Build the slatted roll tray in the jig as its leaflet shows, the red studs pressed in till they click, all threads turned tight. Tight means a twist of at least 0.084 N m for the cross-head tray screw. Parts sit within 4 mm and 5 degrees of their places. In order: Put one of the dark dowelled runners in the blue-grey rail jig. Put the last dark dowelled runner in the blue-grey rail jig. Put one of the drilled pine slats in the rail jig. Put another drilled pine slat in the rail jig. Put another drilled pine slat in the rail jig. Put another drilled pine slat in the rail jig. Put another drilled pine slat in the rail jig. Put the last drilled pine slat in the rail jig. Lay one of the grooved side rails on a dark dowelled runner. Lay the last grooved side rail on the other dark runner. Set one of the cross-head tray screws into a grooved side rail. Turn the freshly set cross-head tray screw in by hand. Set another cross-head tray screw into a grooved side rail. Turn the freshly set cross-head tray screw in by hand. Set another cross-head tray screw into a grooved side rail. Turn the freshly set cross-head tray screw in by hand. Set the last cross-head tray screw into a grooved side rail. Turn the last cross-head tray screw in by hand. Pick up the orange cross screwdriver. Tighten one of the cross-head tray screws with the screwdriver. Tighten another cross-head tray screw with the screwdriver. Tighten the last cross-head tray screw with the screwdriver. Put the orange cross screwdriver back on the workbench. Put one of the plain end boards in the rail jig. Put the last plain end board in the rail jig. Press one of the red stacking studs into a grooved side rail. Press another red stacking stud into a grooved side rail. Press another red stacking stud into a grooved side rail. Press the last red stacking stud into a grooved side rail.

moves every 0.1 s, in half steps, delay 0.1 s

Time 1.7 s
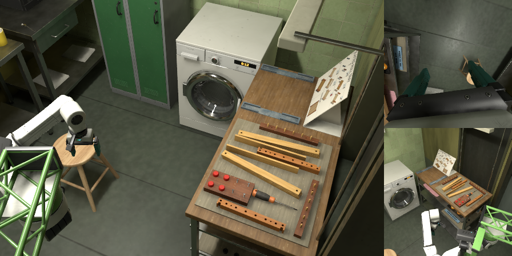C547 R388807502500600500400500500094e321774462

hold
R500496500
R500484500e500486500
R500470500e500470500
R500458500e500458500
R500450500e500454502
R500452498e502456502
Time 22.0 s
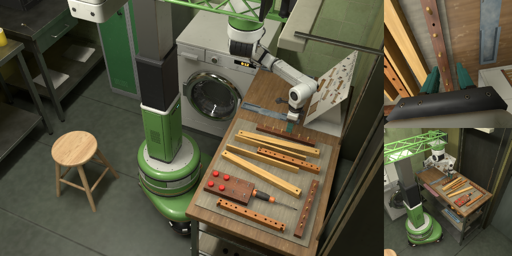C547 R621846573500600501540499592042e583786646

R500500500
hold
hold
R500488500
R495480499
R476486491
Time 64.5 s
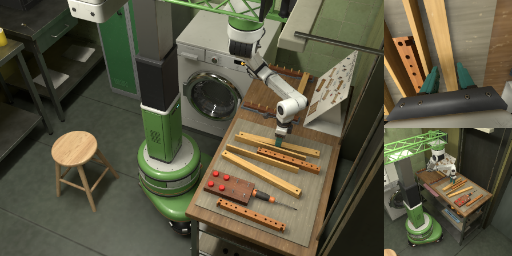C547 R605852556500600500533500594044e581796635

R500506500
R500506500
R500508500
R500506500
hold
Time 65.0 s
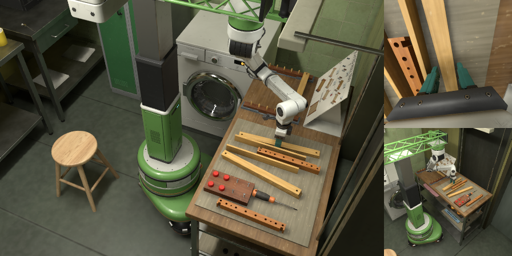C547 R605855556500600500533500594044e581796635

hold
R500500500498500501460
R500500500498500501460
R498500501500500500460
hold
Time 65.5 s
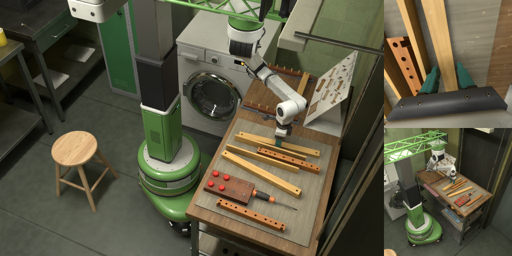C547 R605855556500600500533501594044e580796636

hold
R500498500500500500465
hold
hold
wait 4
R500484500
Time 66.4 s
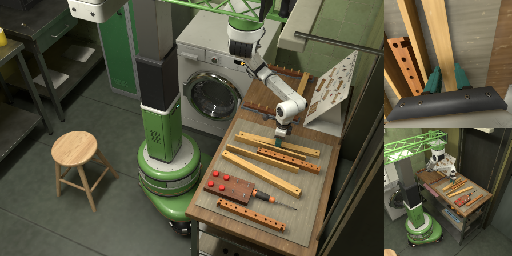C547 R605855556500600500533500594033e580796636

R502464503500502500500
R509442523500514500500
R518430550500530500500
R528450583500546500500e508424577
R536478609500556500500e494404592
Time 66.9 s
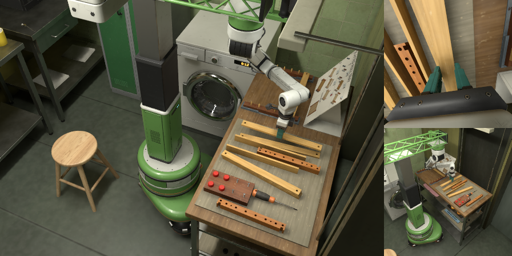C547 R608843563500600500547500588033e583791641

R541496620500562500500
R540498623500564500500
R541498620500564500500
R540498618500564500500
R540500614500566500500
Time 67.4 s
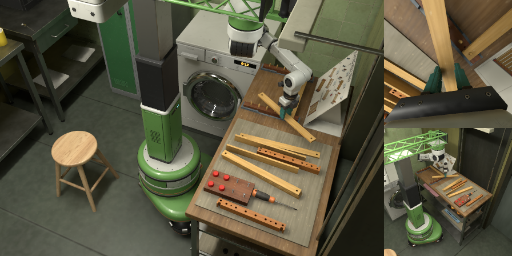C547 R619842594500600500587501549033e581763663

R539500612501568497500
R540500614501568497500
R540498618500566500500
R542498622500562500500
R542500622500558500500
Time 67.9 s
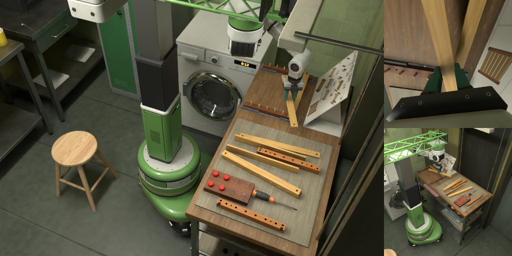C547 R629842625500600500600500490033e576742671

R539502616502546499500
R535508602502532499500
R523518570501518497500
R511524535
R504516511500502500500
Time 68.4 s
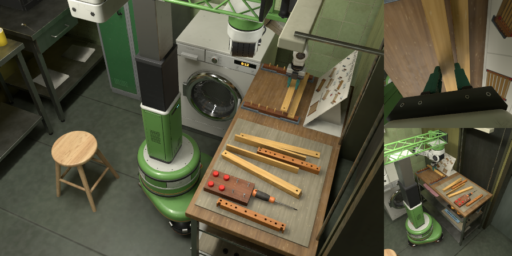C547 R638845650500600500592500460033e573739672

hold
R499500498
hold
hold
R500502500
R502506499
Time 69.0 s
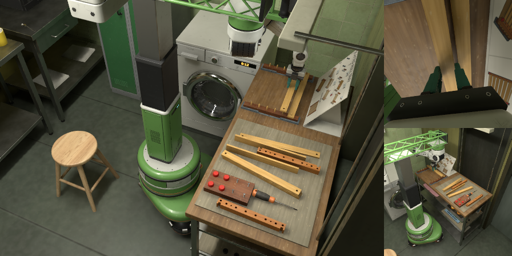C547 R638846650500600500592500460033e573741672

R502512499
R500518500
R498520501
R497520499
R498520501
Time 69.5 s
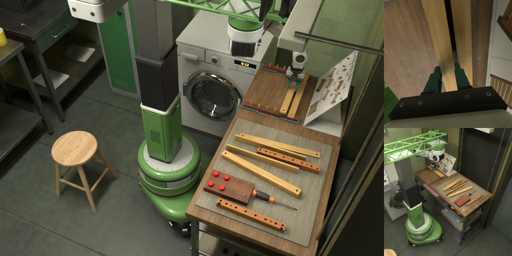C547 R638850650500600500592500460033e574744671

R498520501
R498512501
hold
hold
R500500500500502500510
R500500500500502500505
